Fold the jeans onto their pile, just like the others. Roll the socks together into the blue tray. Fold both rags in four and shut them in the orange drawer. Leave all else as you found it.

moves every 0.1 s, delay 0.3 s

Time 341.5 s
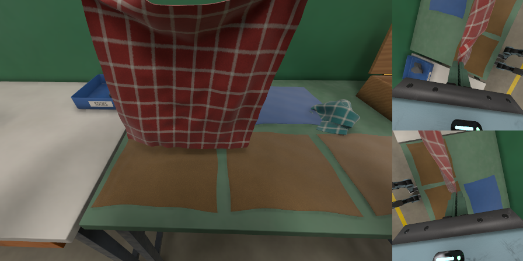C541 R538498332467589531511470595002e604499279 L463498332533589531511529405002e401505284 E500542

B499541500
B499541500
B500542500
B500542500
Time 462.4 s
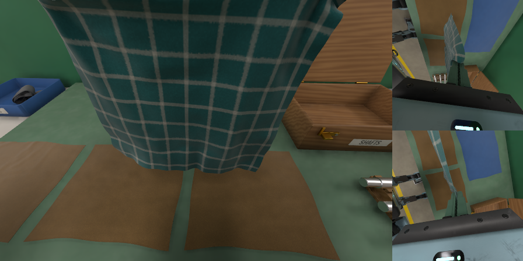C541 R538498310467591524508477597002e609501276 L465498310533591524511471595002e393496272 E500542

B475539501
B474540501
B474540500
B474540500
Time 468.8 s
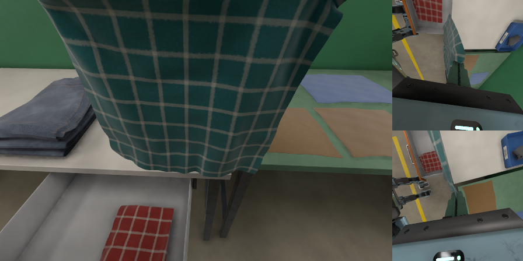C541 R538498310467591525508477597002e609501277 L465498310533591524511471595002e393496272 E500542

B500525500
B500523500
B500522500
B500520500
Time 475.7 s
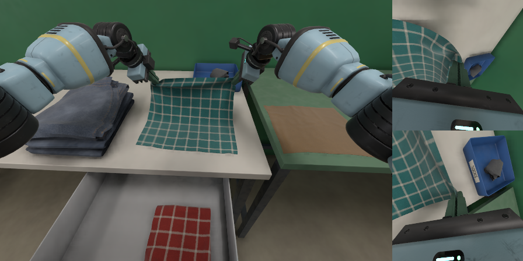C541 R536566403471579554519449584002e578537302 L462565403529579554501443582002e423534301 E500542

R503506487500504500500 L501507497500503504500
R504508484499505500500 L501509495499504505500
R503508482499505500500 L500508493499504504500
R502508481499506500500 L500507491499505504500
R502508480499505500500 L499507490499504504500
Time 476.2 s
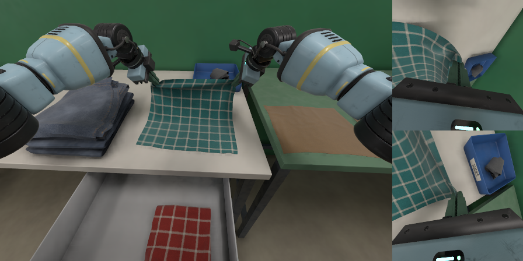C541 R537567400473579555522449583002e585538300 L462567402528580553506443582002e423535301 E500542

R501506478500503499500 L498506489500502504500
R501506476500502499500 L497505487502501505500
R499505474501501499500 L497504483503500505500
R498505472501501499500e520497491 L496503480502500505500e476493491
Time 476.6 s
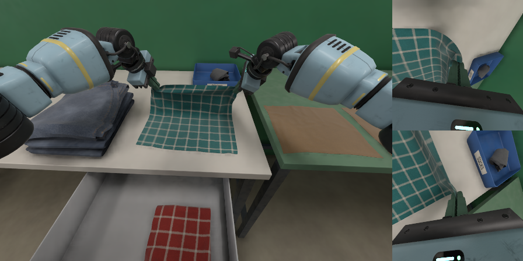C541 R537570392477579556528450582002e595539297 L463570398527582550514445582002e418535300 E500542

R497504471501501498500 L495504478502500505500e476491490
R497504471 L495504476502500505500e476493489
R497505473501501499500 L495505477502499504500
R498508475501501498500 L496507478502499504500
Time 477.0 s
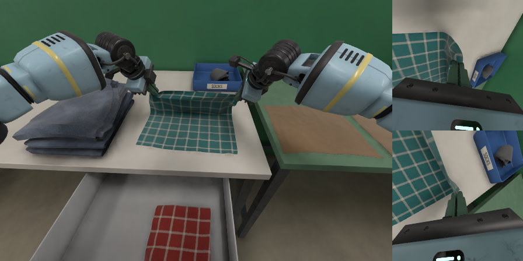C541 R536573381480579558528448580002e603538293 L462572391521582553518443580002e408533297 E500542

R498507477501501498500 L496507480503500505500
R498509478502501499500 L496508481503500504500
R498511478502501499500 L496510482502499504500
R499512479502501498500 L497512482502500504500
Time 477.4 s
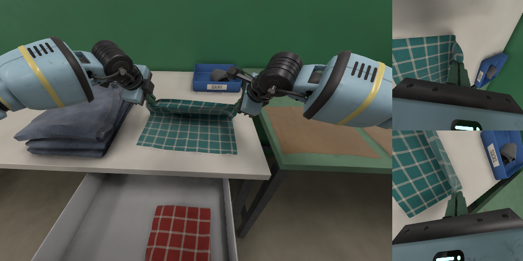C541 R535576370482578560528445579002e608539291 L460576382516581556521442578002e400533293 E500542

R499513481 L497513483503500504500
R499513482502501498500 L496514484503500503500
R499513483502501498500 L496513485503499503500
R499514484502501498500 L497513486503499504500
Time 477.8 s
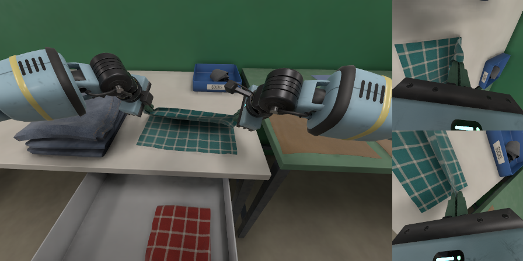C541 R533580361484576563527442577002e611542289 L459580374512580559524440576002e395534290 E500542

R500513486 L497512487e495501497
R500513487502501499500 L497512489502500502500e495502497
R500513487502501499500 L497511490503500501500e495504497
R500512488502501499500 L497512490503500501500
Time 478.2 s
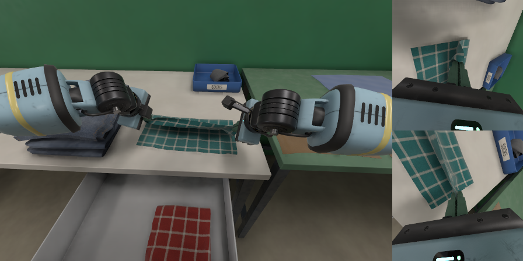C541 R533586354486574565527439575002e612545288 L459586367508578563527438574002e392536289 E500542

R500512489502501499500e501503499 L498512490503500501500
R500512490502501498500 L498512491502500502500
R500512491502501498500 L497513492502499502500
R500512492502501499500 L498512494502499501500
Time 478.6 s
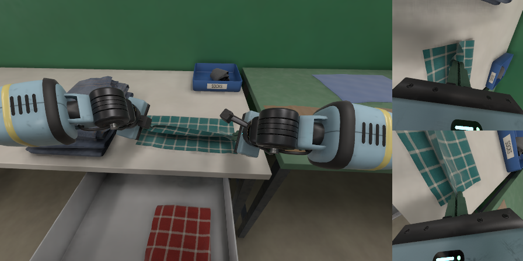C541 R532590349487573568527437573002e613547287 L458590363508575565528435571002e389537287 E500542

R500507495 L498507497502500501500
hold
hold
hold
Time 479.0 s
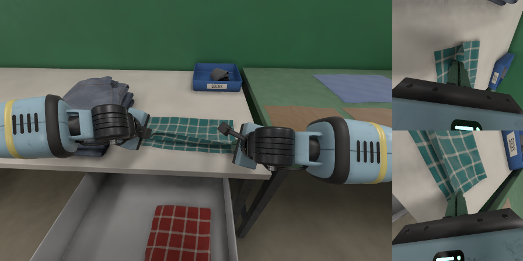C541 R531595346489571570526434571002e612549287 L458595360506573568528434569002e388540286 E500542

R502501499 L498500495500497498500
R502501498501501499500 L498500491501495496500
L498500491501495495500
R501500498501501500515 L498500494501495496514
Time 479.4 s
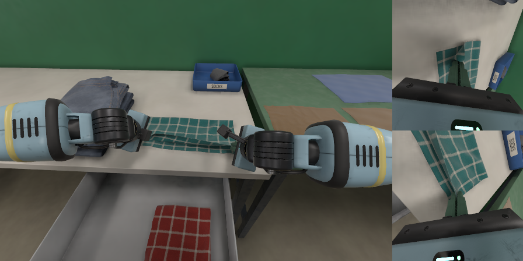C541 R531595345489571570527434571002e612549287 L457595359506573568528433569002e388540286 E500542

R501499499501500500507 L499500498500496498507
R501498501501500500508 L500498500500499499506
R501498502 L501497502
R500498501499500500509 L501497501500500500508
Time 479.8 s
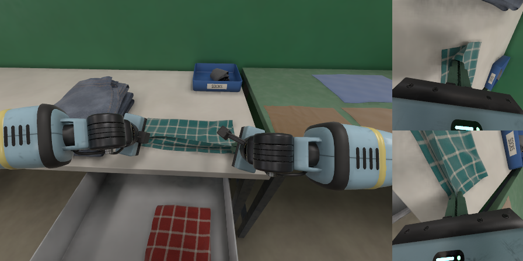C541 R532595345490570571527433569015e613549287 L457595356506572569519431570016e386542284 E500542

R500498497496499500500 L500498497497500501500e503493502
R499499492494498500500 L499499491494501502500e502490501
R498499486493498499500 L498499485492501502500
R497500483492498499500 L497500482492501502500
